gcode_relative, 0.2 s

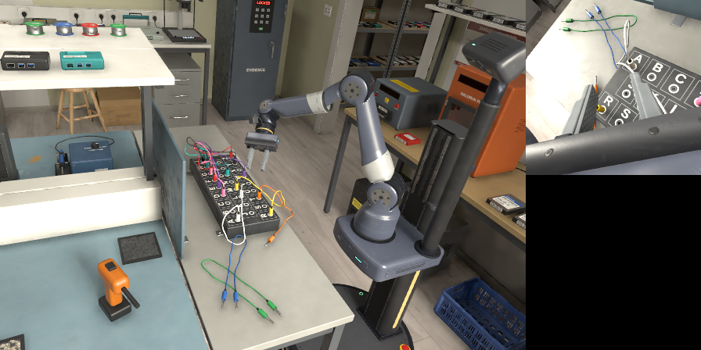R 445 -236 214, 45 64 -63, 75 -65 -12, 40. Base. Camera 997 852 924, -40 -75 -52, -91 41 12

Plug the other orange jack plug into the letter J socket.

G91 G1 X10.8 Y17.0 Z1.9 A5.7 B1.5 C-5.1 S40.4
